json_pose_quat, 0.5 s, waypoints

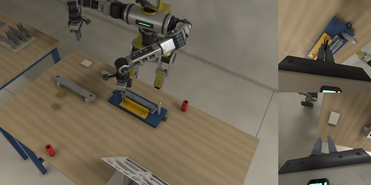R 299 -360 172, 0 0 -100, 94 34 0, 20. L 545 85 120, 0 0 -100, -96 -27 0, 4. Base. Camera 1251 502 1119, -58 -27 -77, -43 90 1
{"right": {"position": [0.299, -0.360, 0.172], "rotation": [0.000, 0.576, 0.818, 0.000], "gripper": 0.020}, "left": {"position": [0.545, 0.085, 0.120], "rotation": [0.001, -0.797, 0.604, 0.000], "gripper": 0.004}, "base": [0.000, 0.000, 0.000]}

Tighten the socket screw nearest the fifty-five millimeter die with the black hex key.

{"left": {"position": [0.544, 0.085, 0.116], "rotation": [0.002, -0.797, 0.604, -0.001], "gripper": 0.000}}
